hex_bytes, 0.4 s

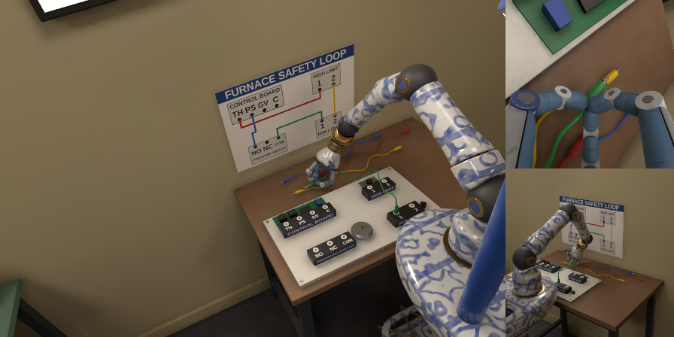R 62 907 962, -57 80 -20, -67 -30 68, 2, tips 0 -11 133, 6 3 130, -8 6 132. Base. Camera 947, -12 63 77, 98 19 0

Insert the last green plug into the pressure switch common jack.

AD37205D79B34FD7F9FFF80084A7CE7A67CB7C08617CF7BB800800800
